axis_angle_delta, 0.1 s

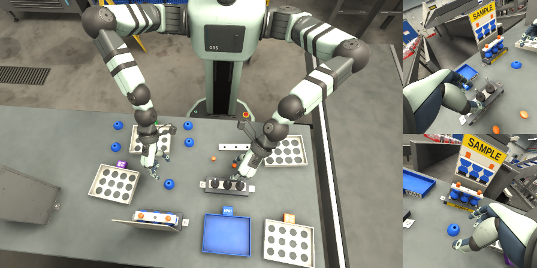R 594 -183 975, 15 38 -91, 93 -36 0, 39, tips 12 4 104, 12 75 105, 5 36 62, -8 34 55. L 587 64 1011, -10 -42 -90, -98 18 3, 27, tips 13 -12 105, 13 -68 106, 5 -36 62, -8 -34 55. Base. Camera 828 13 1771, -43 -8 -90, -10 99 -4

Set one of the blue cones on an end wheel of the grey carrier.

right position: 2.0 -0.3 -3.7; rotation: 0.18 -0.14 -0.97 6.8; gripper: 3.9; thumb: 0.0 0.1 0.0; index: 0.0 0.0 0.0; middle: 0.0 0.0 0.0; ring: 0.0 0.0 0.0
left position: -3.2 -3.8 -1.2; rotation: 0.00 -0.14 0.99 2.6; gripper: 3.8; thumb: 0.0 0.8 -0.1; index: 0.0 -0.6 0.0; middle: 0.0 0.0 0.0; ring: 0.0 0.0 0.0
base: 0.0 0.0 0.0
